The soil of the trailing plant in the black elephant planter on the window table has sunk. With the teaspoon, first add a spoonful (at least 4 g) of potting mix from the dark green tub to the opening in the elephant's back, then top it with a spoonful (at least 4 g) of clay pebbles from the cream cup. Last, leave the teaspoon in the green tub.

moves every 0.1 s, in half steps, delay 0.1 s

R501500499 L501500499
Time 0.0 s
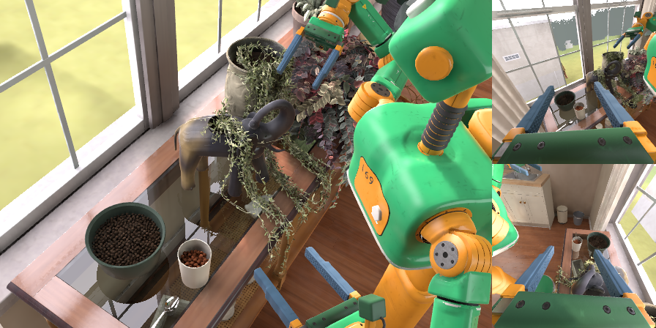C547 R537663467453550427416500555080e600663486 L524655345450517585587508549080e584684305

R487492499494502500500
R463480499484504500497
R439470499473506497500
R421466499466510496500
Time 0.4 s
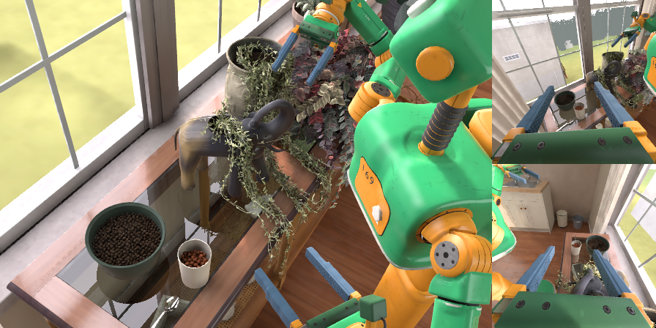C547 R530659467452542423417507556077e595661489 L525655345450517585587508549080e584684305

R411466501464514495500
R408468501464516492497
R407476503464518489500
R408482504465520488500
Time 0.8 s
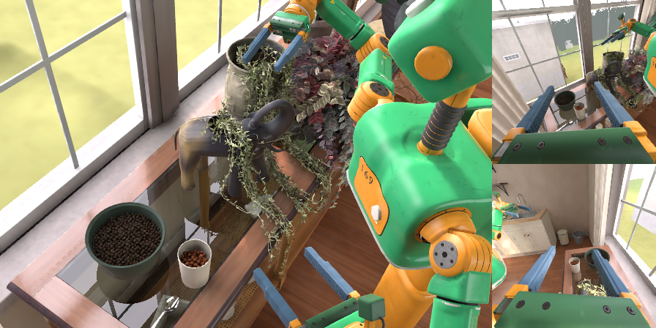C547 R511653467447525419424528558074e584659493 L524655345450517585587508549080e584684305

R408490507467520486500 L503500500
R407496506466522484496
R407504506468522482500
R408510507472524480500
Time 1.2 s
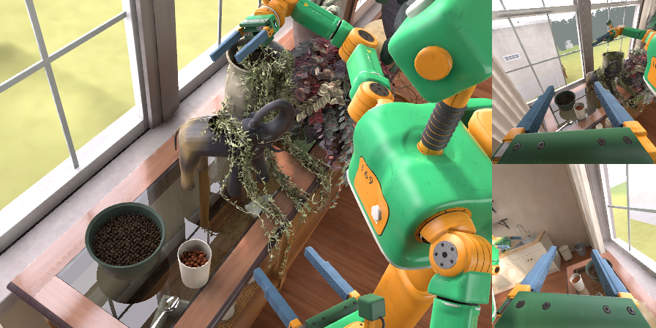C547 R489653468438512422438553558070e573657494 L524655345450517585587508549080e584684305

R410518508473524479500
R413526508473524479497
R414534507475526477500
R415540505477528477500
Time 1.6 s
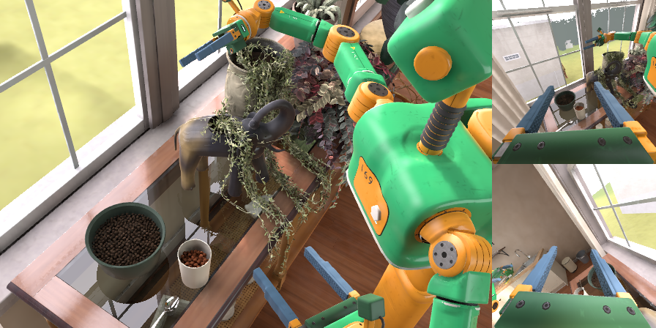C547 R473658469430509429454570555067e563655493 L524655345450517585587508549080e584684305

R417546504477528477500
R418550502479528476496
R423556499480526474500
R428560497480528474500
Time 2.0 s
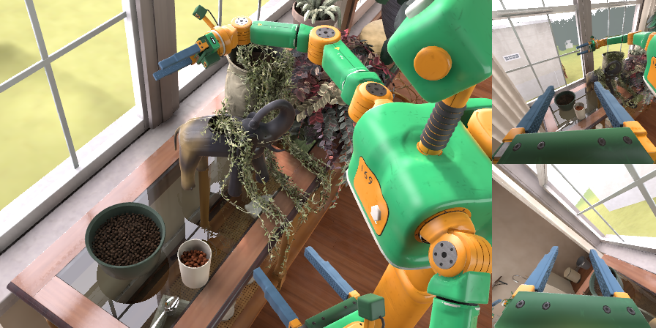C547 R453670469420513442480586547063e552655490 L524655345450517585587508549080e585684305

R432564496482528476500
R436566491483528474497
R440568484483528474500
R443568477483528474500
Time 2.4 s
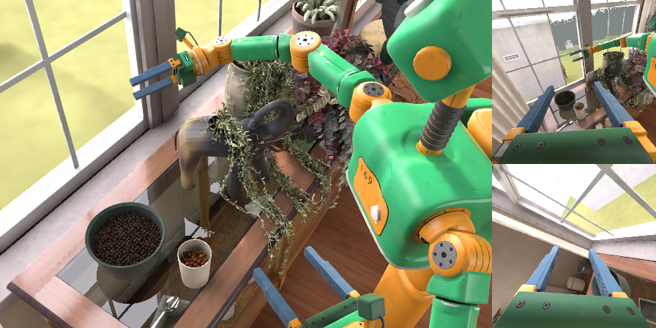C547 R441682467414520454501592539060e542658484 L524655345450517585587508549080e585684305

R447568466480528474500
R453562456477526474496
R459552447476526476500
R465542440476524479500
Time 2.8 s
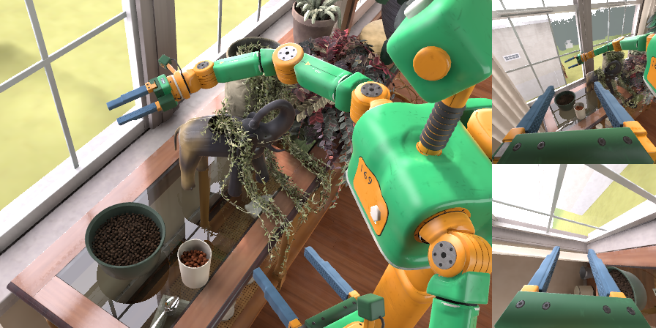C547 R431695458411529465523595521056e533661476 L524655345450517585587508549080e585684305

R472532438475522480500
R476528436473522479496
R479522436472522478500
R485520436472522480500
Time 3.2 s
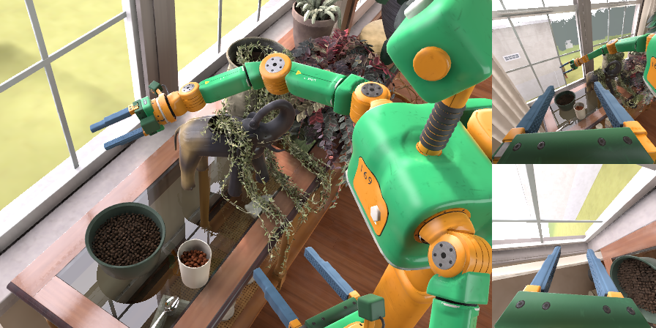C547 R425702445411537473539592498052e526661467 L524655345450517585587508549080e585684305

R492518437473522479500
R498518436473522479496
R502514435475522477500
R509514433475522477500e482482444
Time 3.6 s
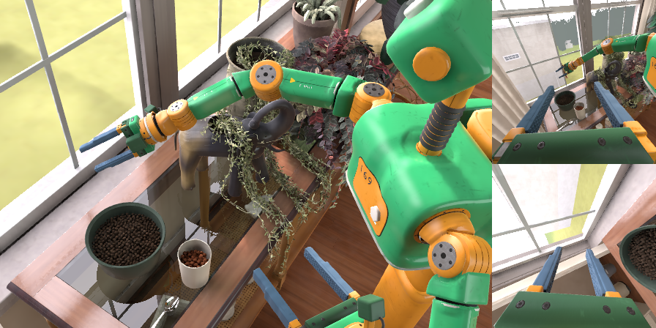C547 R423705431414546479550583474048e521658456 L524655345450517585587508549080e585684305

R514510433475520477500e486490453
R521516431476520476497e492502458
R528514429477520474500
R537514428479520473500
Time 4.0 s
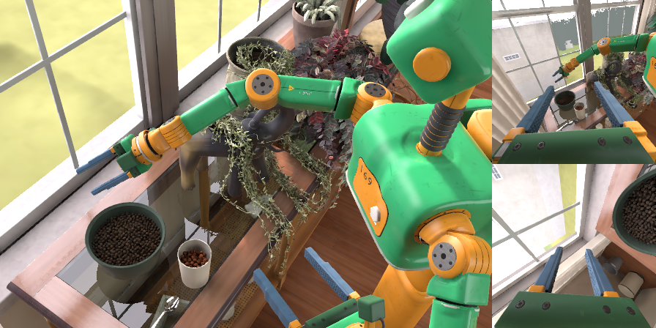C547 R426708417420557484557567452045e519656447 L524655345450517585587508549080e585684305

R542510428480520471500
R548510428480520471496
R555510426481520470500
R562508427483520471500
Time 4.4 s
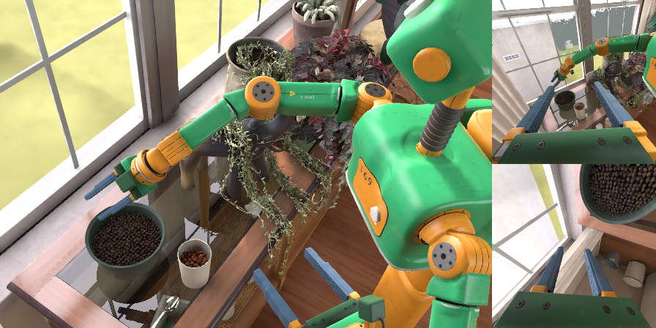C547 R435711401431571486560547435041e518655437 L524655344450517585587508549080e585684305

R568506429484520470500
R574504432485520468496
R584504433488520465500
R591502434491518465500
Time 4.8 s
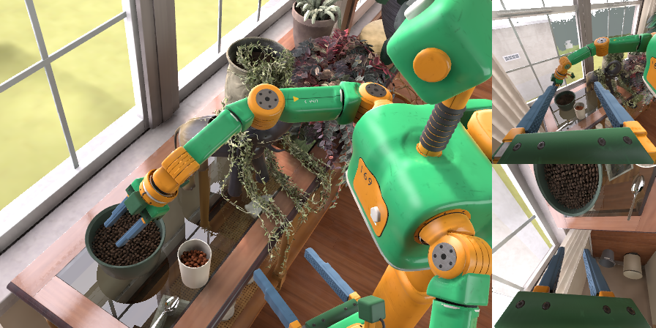C547 R450712386446584488558526423037e519653428 L524655344450517585587508549080e585684305

R587500444492516469500e512484457
R577498456494514473500
R554498473496510483500
R526498491
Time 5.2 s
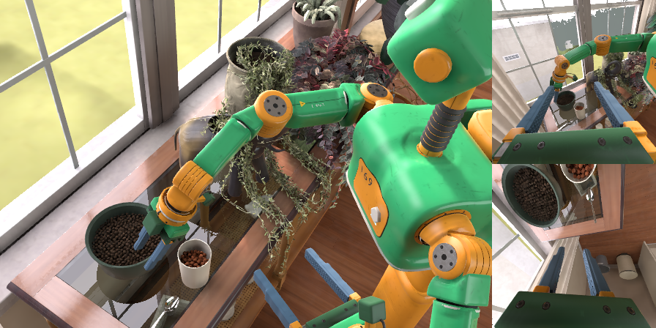C547 R465712376461592490553513416037e521650421 L524655344450517585587508549080e585684305

hold
R502500504499500499500
hold
hold
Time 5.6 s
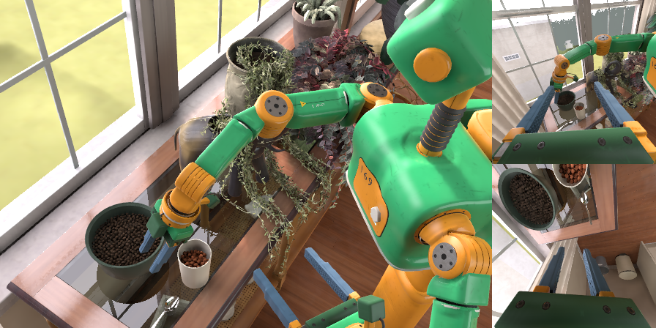C547 R466712375462592490553512416037e521650421 L524655345450517585587508549080e585684305

hold
hold
R503498505
R505498507
R505500507
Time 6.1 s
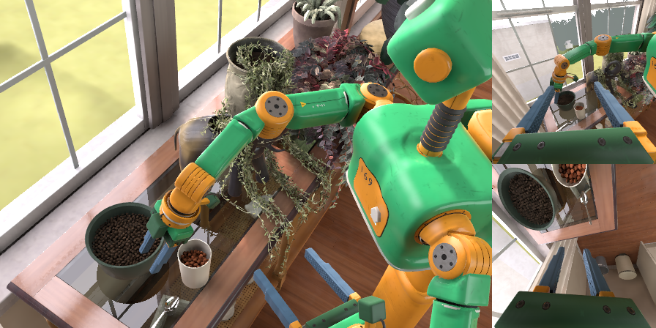C547 R466711375462592489553512416037e521649422 L524655344450517585587508549080e585684305

hold
hold
hold
R504500504 L503502503
R504508504e500512497 L503510503e497508500
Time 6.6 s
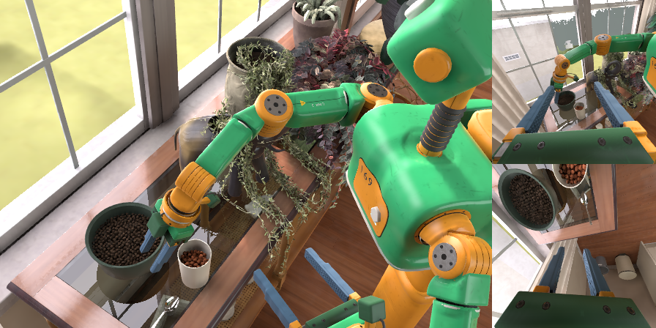C547 R466712376462592489553512416037e521649422 L524655344450517585587508549080e585684305

R502520504e501524496 L502520504e497520500
R502532504e501538496 L502532504e497532500
R503542503e501544496 L501542501e500540500
R503552503e501550496 L501552501e501548501
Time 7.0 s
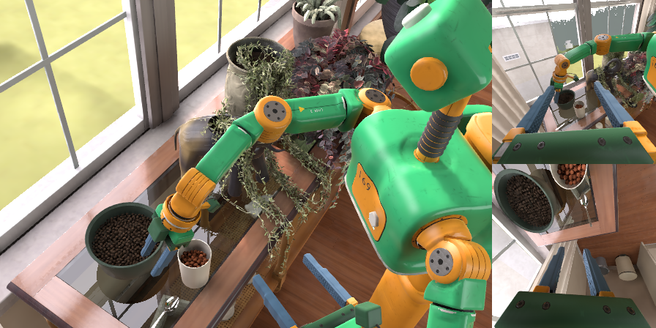C547 R466718376462592490553512416037e521656422 L524661344450517585587508549080e585691305

R503552503e501552496 L503552503e500550503
R504548504e500550497 L503548505e500548503
R504544504e500548497 L502546504e499544501
R504540504e500544497 L503540503e499540499
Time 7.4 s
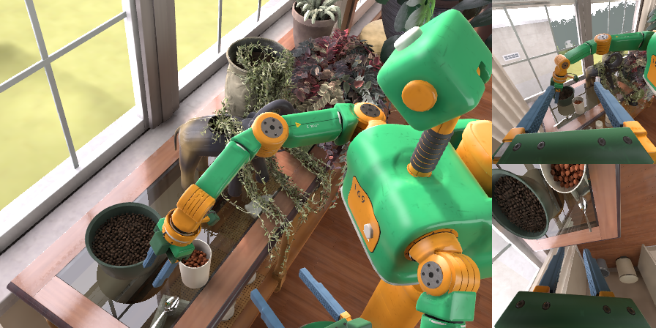C547 R466729376462592490553512416037e521666422 L524672344450517585587508549080e585701305

R503540503e501544496 L503540503e499540499
R502538504e501544496 L503538503e499540499
R503542503e501546496 L502542504e497542500
R503542503e500546497 L500544503e497542500
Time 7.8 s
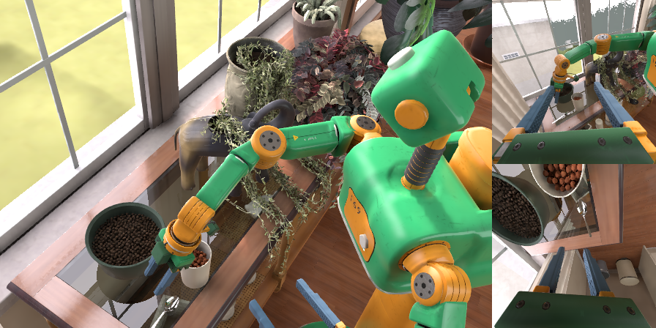C547 R466737376462592490553512416037e521674422 L524681344450517585587508549080e585709305

R503544503e501546496 L501544501e499542501
R503540505e500542497 L503540503e499540499
R503540503e500544497 L503540503e499542499
R503542503e501546496 L502544504e497544500
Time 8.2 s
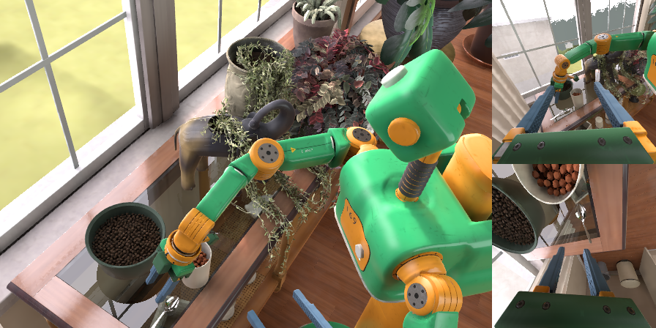C547 R466747376462592489553512416037e521683422 L524691344450517585587508549080e585718305

R503544503e501548496 L503544503e497544500
R503544503e500548497 L503544503e499544499
R503544503e500548497 L503542503e499542499
R503538503e500544497 L500538503e497540497
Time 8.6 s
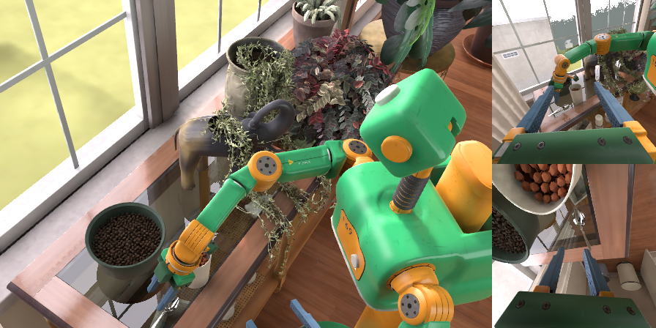C547 R466757376462592490553512416037e521693422 L524700344450517585587508549080e585728305

R503528503e501536499 L500528503e494532495
R502516504e501524499 L503516503e496520496
hold
hold
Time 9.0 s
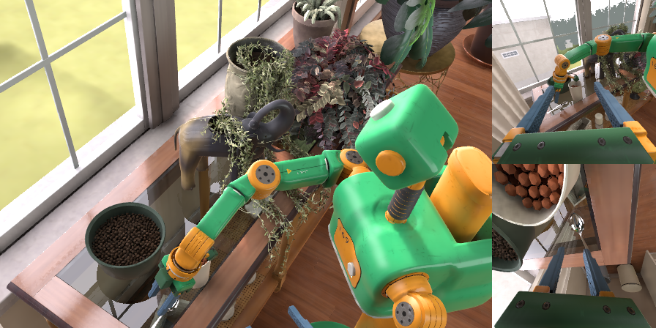C547 R466760376462592489553512416037e521698422 L524703344450517585587508549080e585732304

hold
hold
R505506497500498500497
R506514490499496501494
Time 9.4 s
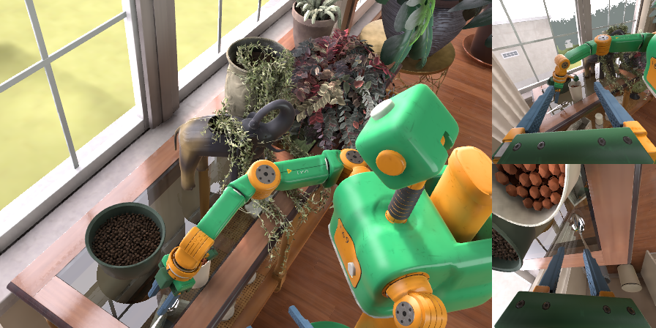C547 R466760376462592489553512416034e521698422 L524703344450517585587508549080e585732305

R506522484499496501500
R506528481499494501500
R505530486
R504530493
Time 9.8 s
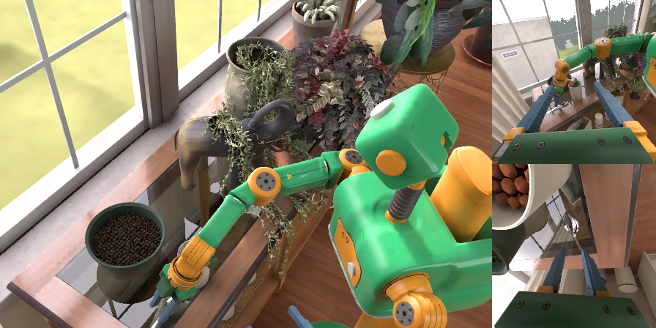C547 R467766372462592487556512418031e522702419 L524703344450517585587508549080e585732305

R503528500
R504526501
R503524503
R503520503
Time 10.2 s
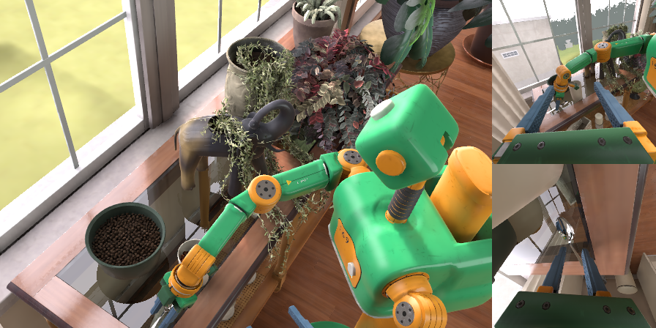C547 R467771371462592487556512418031e523705417 L524703344450517585587508549080e585732305

R503516503
R502518504 L499502501
hold
hold
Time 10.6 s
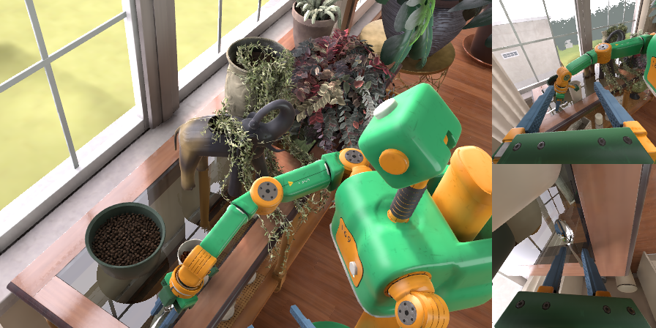C547 R467771371461591486556511418030e523706417 L525703345450517585587508549080e584732305

hold
R502510504
R503502503503498500497
hold
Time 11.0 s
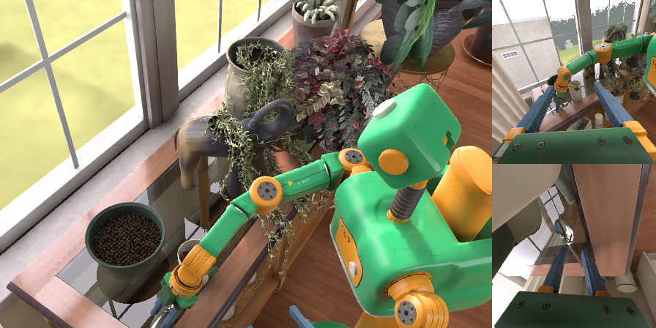C547 R467771371462591486556511418027e522706418 L524703344450517585587508549080e584732305

R500500506504500501497
hold
R500500506501500501497
hold
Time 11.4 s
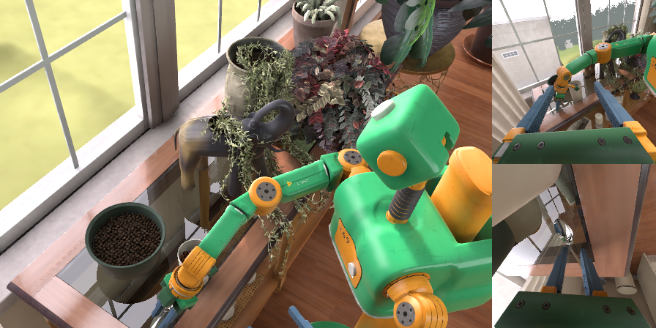C547 R467771371462592487557512418022e523706418 L524703344450517585587508549080e585732305

R502500504500500500497
hold
R504500501500500500497
hold
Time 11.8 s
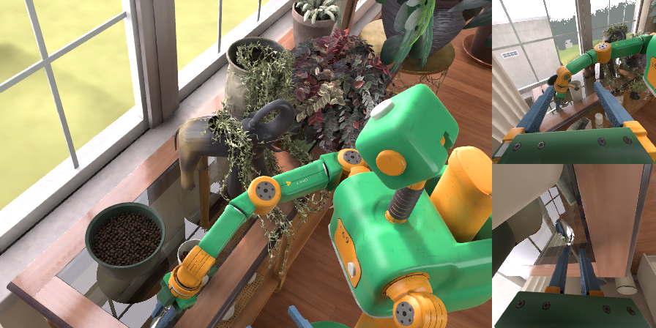C547 R467772371462592487557512418016e523706418 L524703344450517585587508549080e585732305

R503500503499500501497
hold
R502500504500500500497
hold
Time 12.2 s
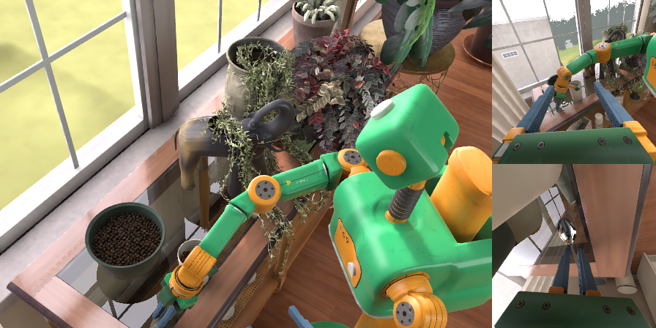C547 R467772371461591487557512418010e522706418 L524703344450517585587508549080e585732305

R503500503500500500497
hold
R503500503500500500497
hold
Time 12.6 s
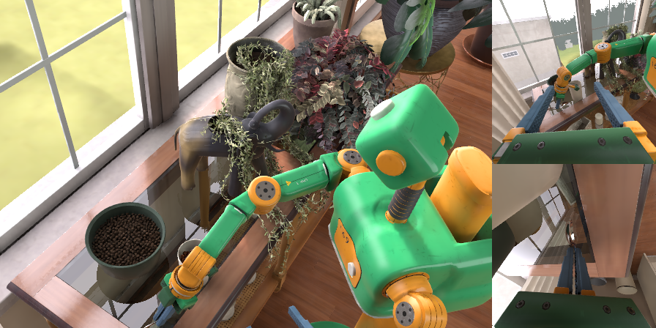C547 R467772371462591487557513419002e523706418 L524703344450517585587508549080e585732305

hold
R503498503
hold
R503498503500500500509
hold
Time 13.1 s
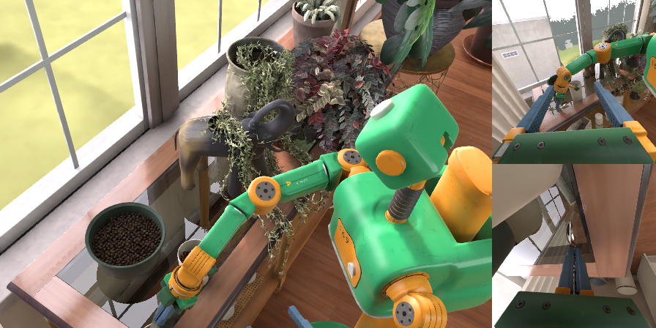C547 R467772371462592488557513419002e523706417 L524703344450517585587508549080e585732305

hold
hold
R503496503 L503496503
R503486503e500484500 L503486503e499486501
R504472504e500470500 L500472503e499472501
